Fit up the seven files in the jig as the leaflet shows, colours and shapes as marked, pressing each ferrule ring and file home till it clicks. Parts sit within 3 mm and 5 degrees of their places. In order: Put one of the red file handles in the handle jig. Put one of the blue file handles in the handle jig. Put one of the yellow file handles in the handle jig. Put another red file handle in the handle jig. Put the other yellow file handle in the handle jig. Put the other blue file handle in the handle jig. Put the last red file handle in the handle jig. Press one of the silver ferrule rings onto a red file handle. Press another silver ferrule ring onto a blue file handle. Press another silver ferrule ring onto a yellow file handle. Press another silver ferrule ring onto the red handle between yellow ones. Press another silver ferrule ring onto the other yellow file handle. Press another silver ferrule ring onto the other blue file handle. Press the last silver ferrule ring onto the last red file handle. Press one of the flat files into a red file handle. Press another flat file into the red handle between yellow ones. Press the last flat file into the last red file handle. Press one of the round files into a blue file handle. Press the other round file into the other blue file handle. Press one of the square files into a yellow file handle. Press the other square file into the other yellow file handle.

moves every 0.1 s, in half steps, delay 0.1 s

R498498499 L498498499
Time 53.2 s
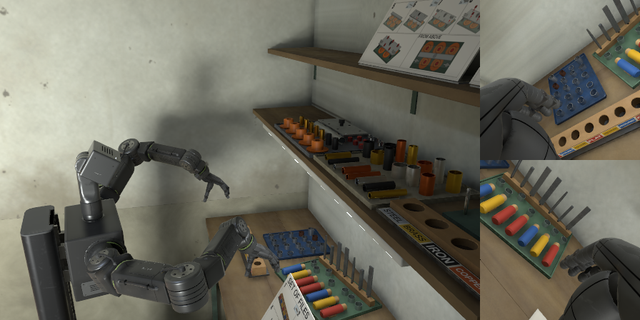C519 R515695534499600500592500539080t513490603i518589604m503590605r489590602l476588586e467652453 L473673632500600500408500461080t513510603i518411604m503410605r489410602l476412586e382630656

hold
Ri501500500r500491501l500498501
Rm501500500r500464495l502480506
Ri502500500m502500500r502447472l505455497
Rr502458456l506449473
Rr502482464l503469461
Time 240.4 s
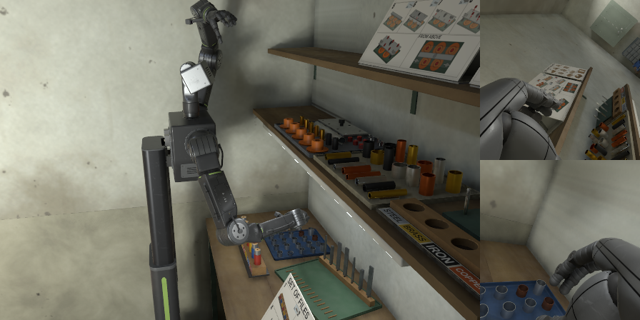C519 R558712647490585552554461574030t513518604i520561605m505561605r492534555l483533550e491676564 L487510627540580455465559573080t513510603i518411604m503410605r489410602l476412586e465539719

R498500500e454532594
Re475516559
hold
hold
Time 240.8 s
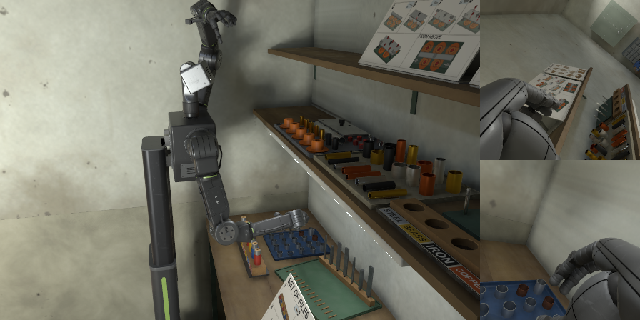C519 R557712647490585552554461574030t513518604i520561605m505561605r492534555l483533550e482682579 L487510627540580455465559573080t513510603i518411604m503410605r489410602l476412586e465539719

hold
R508482492498506504500e509496484
R519468483494514510500t500506499i499497499m500497499e519492471
R541464466493520518500t500501500i500499500m500499500e535486466
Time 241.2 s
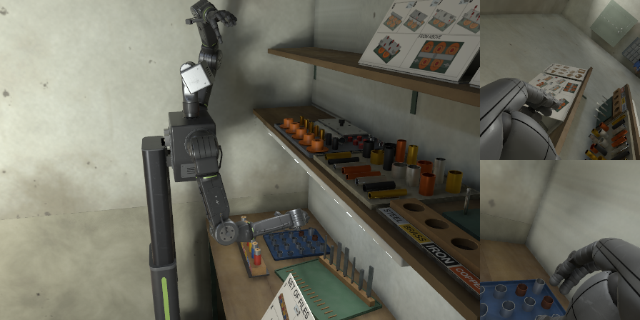C519 R558711646490585552556462574030t513518604i520561605m505561605r492534555l483533550e482682580 L487510627540580455465559573080t513510603i518411604m503410605r489410602l476412586e465539719

R560468449493526524500t500507499i500497500m500497499
R575476437493528528500t500498501i500501501m500501501
R583478430493530530500
R589480426491530530500i500501500
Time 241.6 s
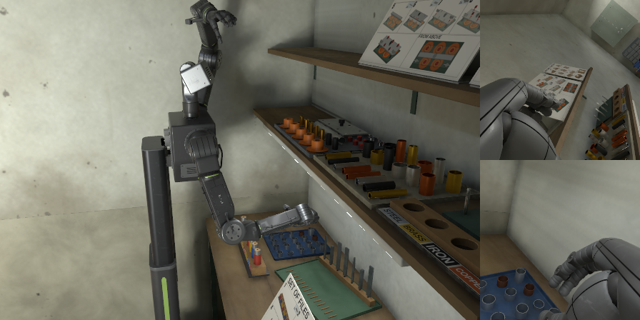C519 R568706638485585550570473566025t513521604i520559605m505559605r492534555l483533550e489680575 L487510627540580455465559573080t513510603i518411604m503410605r489410602l476412586e465539719

R593482422491532528500
R595486420489532524500
R595492418485530521500
R593500418481528513500
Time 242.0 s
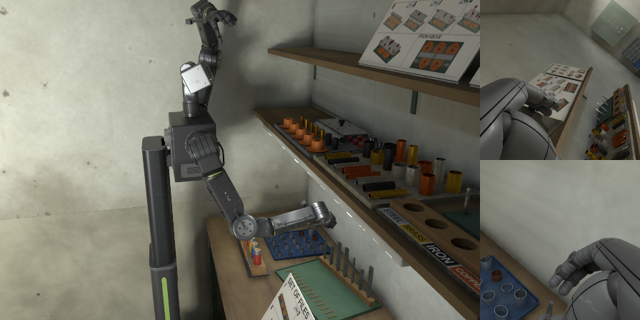C519 R581704627480585549583488555028t513519605i520559605m505560606r492534555l483533550e500675573 L487510627540580455465559573080t513510603i518411604m503410605r489410602l476412586e465539719

R587510424478524505500
R570526441478518497500
R548538460482512495500
R525534479
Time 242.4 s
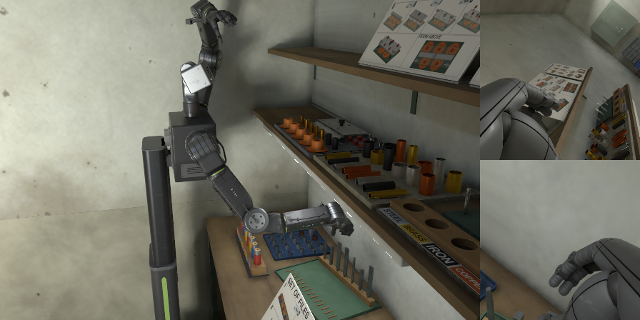C519 R598706612482589542591498542028t513519605i520559605m505560606r492534555l483533550e511668572 L487510627540580455465559573080t513510603i518411604m503410605r489410602l476412586e465539719

hold
hold
R498500502498500498500
hold
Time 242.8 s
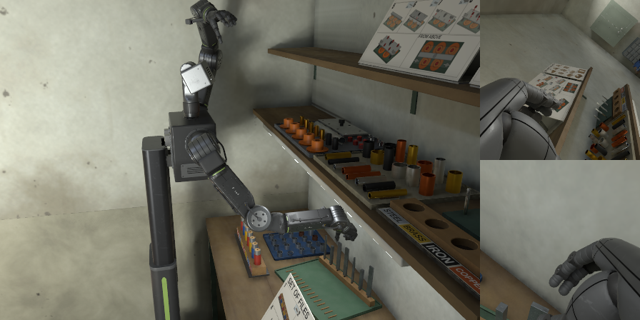C519 R600710610484591539591498541028t513519605i520559605m505560606r492534555l483533550e513667573 L487510627540580455465559573080t513510603i518411604m503410605r489410602l476412586e465539719

hold
R496522506500502498500t500506500i500496500m500494500
R495542512
R491552514t500506500i500496500m500494500
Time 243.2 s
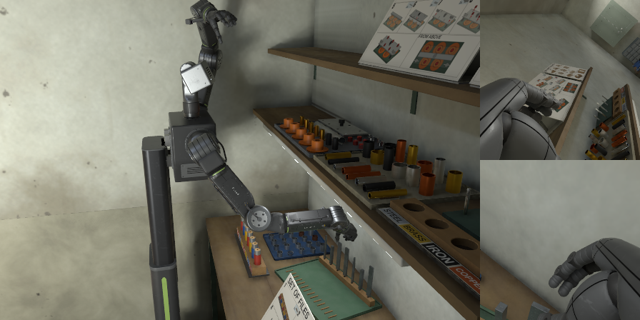C519 R600711611485591539591498540022t513522605i520557605m505557606r492534555l483533550e513667573 L487510627540580455465559573080t513510603i518411604m503410605r489410602l476412586e465539719

R493542514t500505500i500495500m500494500
R494526508500500498500t500505500m500494500
R496514504t500505500i500495500m500494500
Rt500505500i500495500m500494499
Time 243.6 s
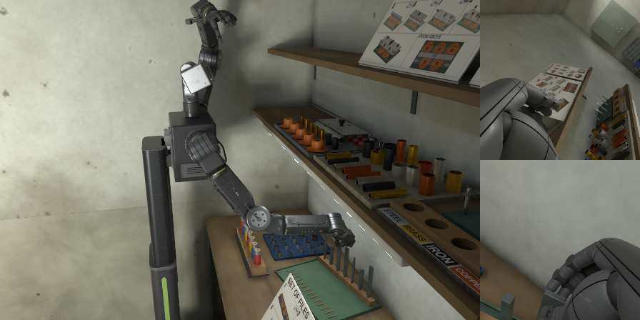C519 R599718613486591539592497540009t513528605i520552605m505549606r492534555l483533550e512668576 L487510627540580455465559573080t513510603i518411604m503410605r489410602l476412586e465539719

Rt500505500i500495500m500494499
Rt500505500i500495500m500495500
Rt500500499i500495500m500500499
Rt500506498i500498499m500498498
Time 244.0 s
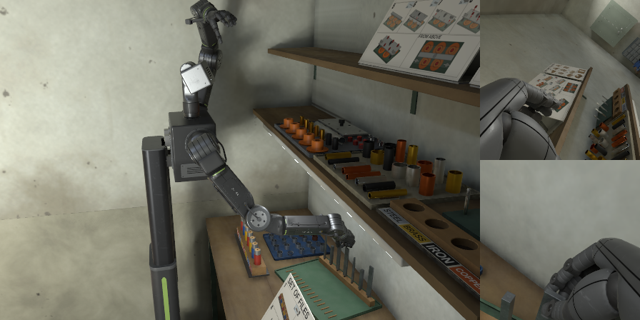C519 R599719613486591539592497540002t513531606i520547606m505545606r492534555l483533550e512668576 L487510627540580455465559573080t513510603i518411604m503410605r489410602l476412586e465539719

Rt500513496i499496498m499494497r500500499l500500499
Rt501520493i498494497m499491496r500500497l500500498
Rt502520492i498492497m499490496
Ri498491496m500490495l500500498
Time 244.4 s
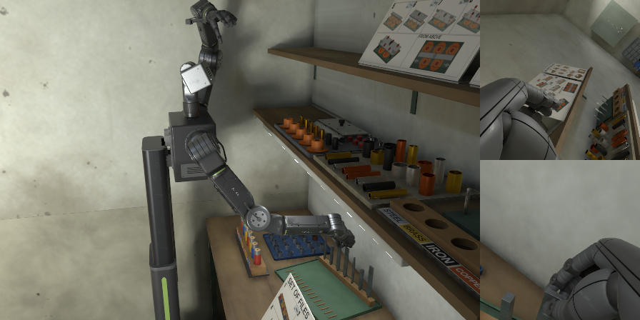C519 R599719613486591539592497540001t513533605i520547605m505545606r492534553l482533548e512668576 L487510627540580455465559573080t513510603i518411604m503410605r489410602l476412586e465539719

Rr500500498l500500498
R498498500r500500498
Ri498492497r499500498l500500498
hold
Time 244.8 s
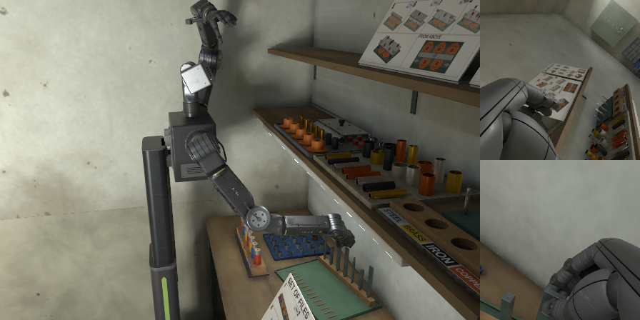C519 R599719613486591539592497540000t514533605i520546605m507545606r492534551l482533546e512668576 L487510627540580455465559573080t513510603i518411604m503410605r489410602l476412586e465539719

Rr500500498l500501498
hold
R498484500
R496460500r500501499l500501499
R496428500
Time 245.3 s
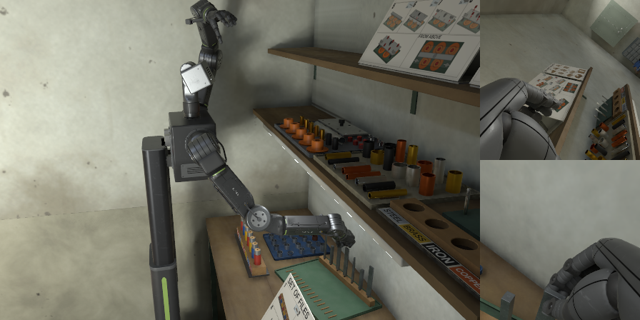C519 R599719613486591539592497540000t514533605i520546605m507545606r492534549l482534544e512668576 L487510627540580455465559573080t513510603i518411604m503410605r489410602l476412586e465539719

R496400500
R494378502502500500500
R488366509504500498500m497490494r500501499
R471374523508502496500
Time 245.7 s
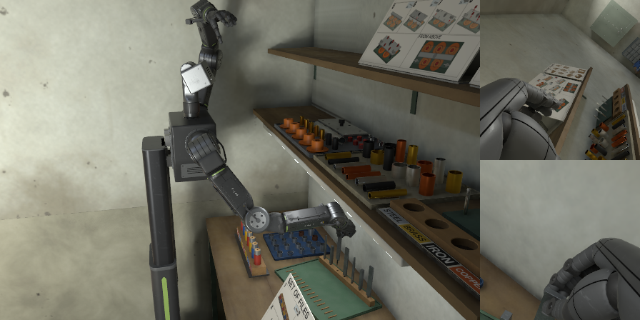C519 R599705613486591539592497540000t514533605i520546605m507545606r492535548l482535543e511668572 L487510627540580455465559573080t513510603i518411604m503410605r489410602l476412586e465539719

R446394546514504493500e471512475
R421426567520504491500e447530480
R401458582524504489500
R392484593526504489500
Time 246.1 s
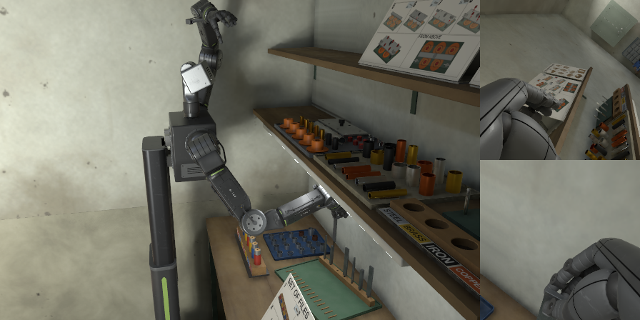C519 R593686619490589544592491538000t513533605i520547605m504545605r492536547l482535543e507669568 L487510627540580455465559573080t513510603i518411604m503410605r489410602l476412586e465539719

R390502597527506487500
R390512597527506487500m501491496r499501499
R390518595525506487500
R390520593524504489500e391534537
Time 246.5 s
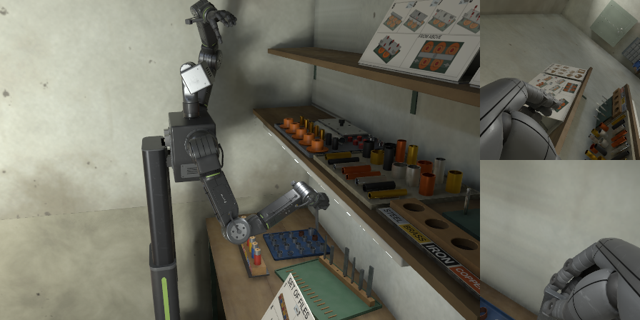C519 R576685635498582557592479533000t513533605i520547605m504545605r492536547l482535543e491678571 L487510627540580455465559573080t513510603i518411604m503410605r489410602l476412586e465539719

R390520593520504491500e401522526
R390516593516504493500e417514516
R390514593510506496500e428508511
R390510593506506500500e438506513
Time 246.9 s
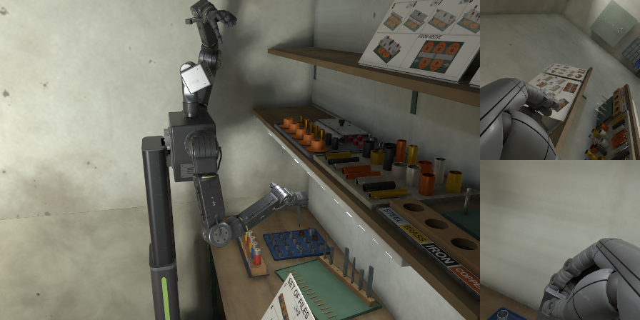C519 R558689651505575566592471527000t513533605i520547605m506545606r491536547l482535543e474683577 L487510627540580455465559573080t513510603i518411604m503410605r489410602l476412586e465539719

R390506591502504502500e449504518
R392502587498504504500e459502524
R397500581494504506500e473502527
R405496576488504509500e489502528
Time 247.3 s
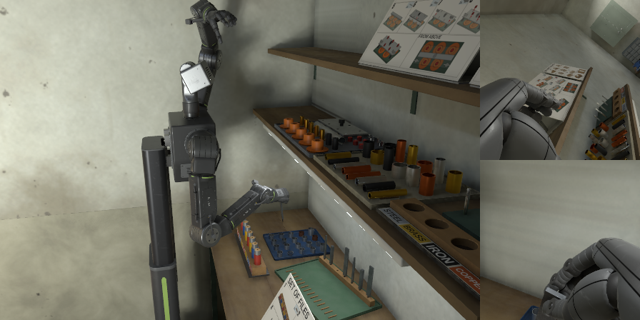C519 R540690666507574567593470523000t513533605i520547605m506545606r491536547l482535543e464684580 L487510627540580455465559573080t513510603i518411604m503410605r489410602l476412586e465539719

R407494572484504511500e505504534
R407490572481504513500e516504543
R405488572477504517500e503502568
R403488574475504519500e486498589
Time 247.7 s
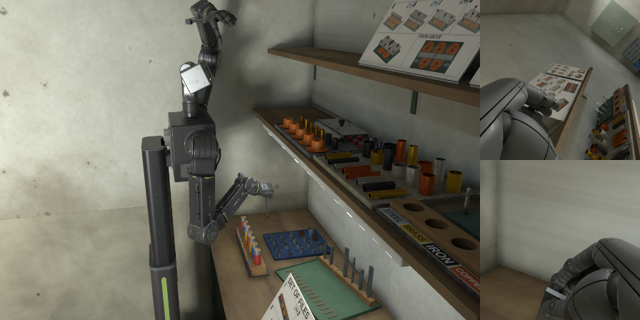C519 R526690677505579562594476523000t513533605i520547605m506545606r491536547l482535543e463685585 L487510627540580455465559573080t513510603i518411604m503410605r489410602l476412586e466539719

R401488576473504519500e494494594
R405494572475506519500e512492586
R423500559479508515500e513490569
R451504534
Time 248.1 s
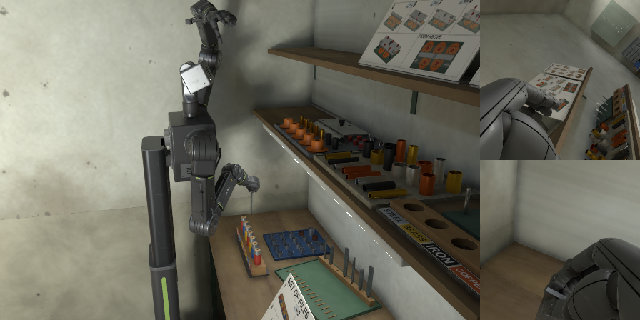C519 R508689691497588548597491522000t513533605i520547605m506545606r491536547l482535543e463684600 L487510627540580455465559573080t513510603i518411604m503410605r489410602l476412586e466539719

hold
hold
Ri498491496m498490494
hold
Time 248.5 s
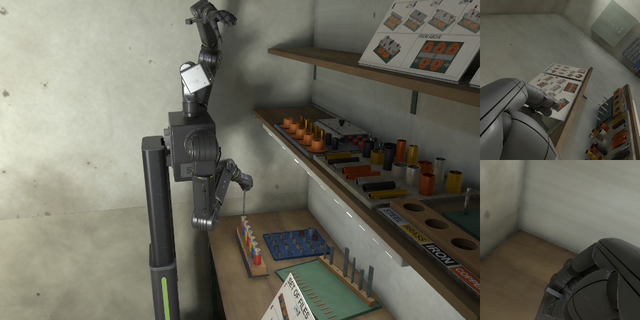C519 R502690696495590543598496520000t513533605i520547605m506545606r491536547l482535543e463683605 L487510628540580455465559573080t513510603i518411604m503410605r489410602l476412586e466539720

R498498498
hold
hold
hold
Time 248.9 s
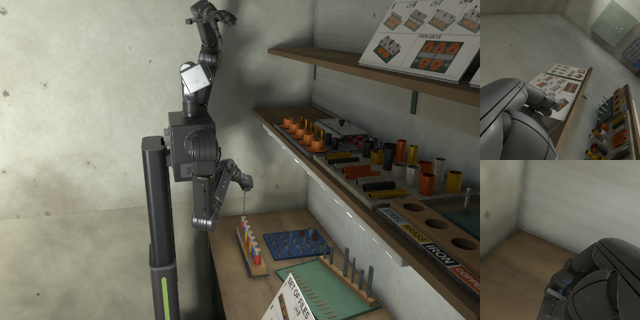C519 R502690696494590543598497520000t513533605i520547605m503544605r491536547l482535543e463683605 L487510627540580455465559573080t513510603i518411604m503410605r489410602l476412586e466539720

hold
Rt501518492
R498500496
hold
hold
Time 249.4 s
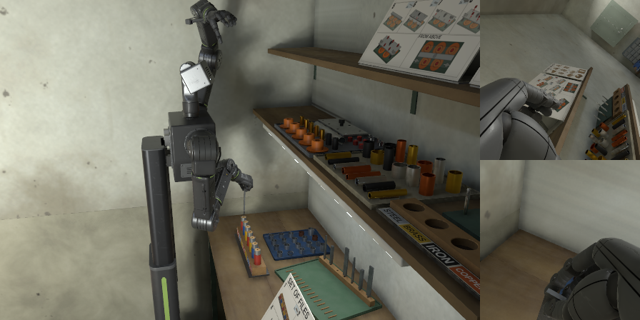C519 R502690696494590543598497520000t513532605i520546605m503544605r491536547l482535543e463683605 L487510627540580455465559573080t513510603i518411604m503410605r489410602l476412586e466539720

hold
R496498502500496498500
R492500506500492496500e522502495
R488500511502488494500e532504491
R486502511502486494500e536504488
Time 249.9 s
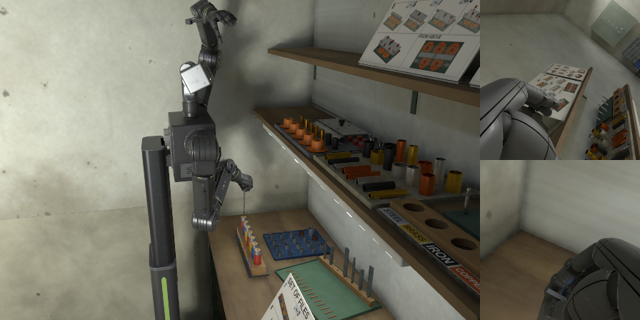C519 R502690696494590543598496521000t512532605i520546605m503544605r491536547l482535543e464683605 L487510627540580455465559573080t513510603i518411604m503410605r489410602l476412586e466539720

Re526502493
R494500502
Rt500519493m502491496
hold
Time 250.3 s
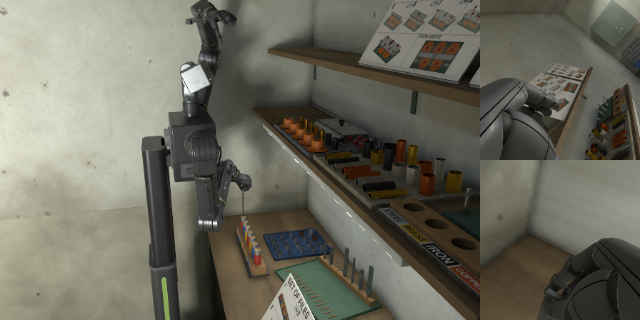C519 R501690698494590543596493527000t512532605i520546605m503544605r491536547l482535543e469684603 L487510627540580455465559573080t513510603i518411604m503410605r489410602l476412586e465539719

hold
hold
R498498492
R495498488e513502487
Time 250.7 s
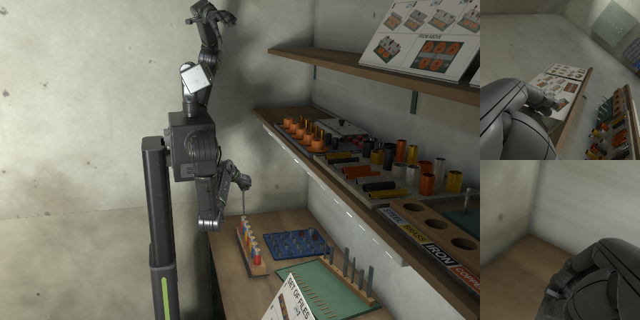C519 R500690698494590543596493527000t512533605i520546605m506545606r491536547l482535543e469684603 L487510627540580455465559573080t513510603i518411604m503410605r489410602l476412586e465539719

R495500488e523502485
R498504492e527500487
R498506496e518500491
R498508496
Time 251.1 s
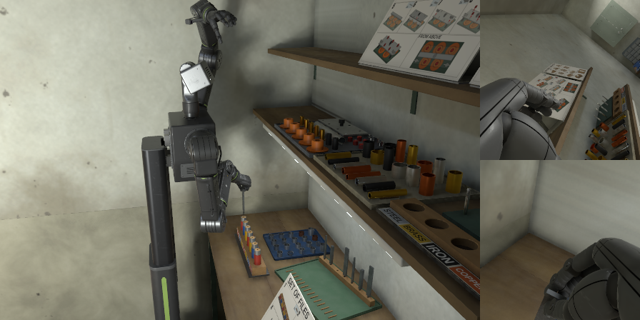C519 R500691696494590544596493527000t512533605i520546605m506545606r491536547l482535543e471684602 L487510627540580455465559573080t513510603i518411604m503410605r489410602l476412586e465539719

R498510498
R498510498
Rt502519492
hold
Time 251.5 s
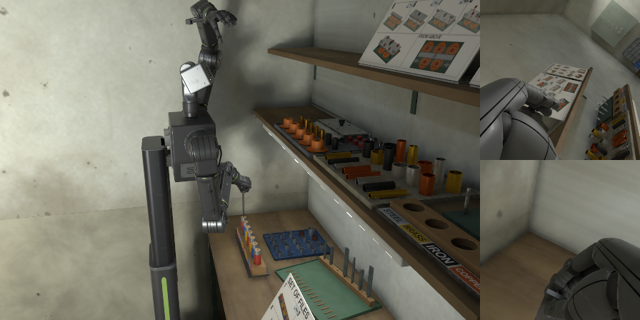C519 R500692696494590543596493527000t512533605i520546605m506545606r491536547l482535543e472684601 L487510627540580455465559573080t513510603i518411604m503410605r489410602l476412586e466539719

R498500498
hold
hold
R498506500498502500500t503528486i497487494m498485491r500500501e506500502
R498514504496504500500t505537477i496482491m497480487e512498505
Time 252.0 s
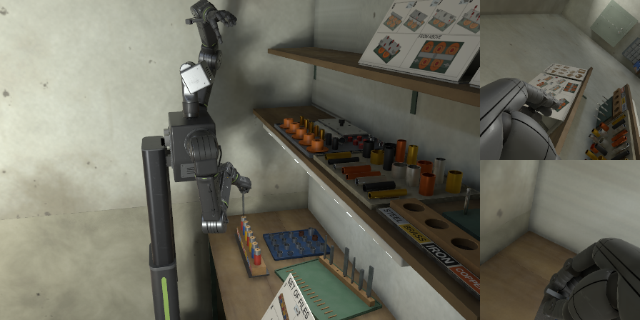C519 R500693696494590543596493527000t513533605i520546605m506545606r491536547l482535543e472684600 L487510627540580455465559573080t513510603i518411604m503410605r489410602l476412586e466539719

R498522506496506500500t505537476i496481490e516498507
R498524506496508500500t505537476m498480486e516496509
R498522504r500500499e518498505
R498518502498504500500e518498503
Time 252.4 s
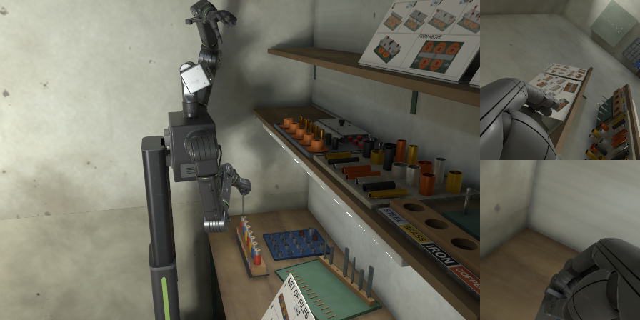C519 R500696697495591542597494525000t513534604i519546605m506545606r491536548l482535543e474684601 L487510627540580455465559573080t513510603i518411604m503410605r489410602l476412586e466539719

R498516500498502500500e514498501
R498516500
R498516500
R498518500
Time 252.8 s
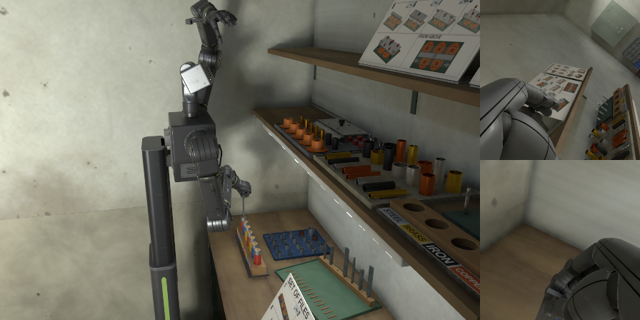C519 R500699698496591541597494523000t513534604i519546605m505545605r491536547l482535543e477683602 L487510627540580455465559573080t513510603i518411604m503410605r489410602l476412586e465539719

R498522500
R498526500
R498526500t505537475m498481488
R498528500
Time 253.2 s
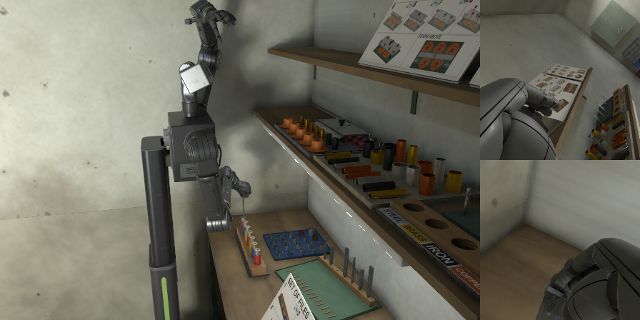C519 R500700698496591542597494523000t514534604i519546605m505545605r491536547l482535543e477683602 L486510627540580455465559573080t513510603i518411604m503410605r489410602l476412586e466539720

R500528500
hold
hold
R498514500t503529484i497485493m498485492
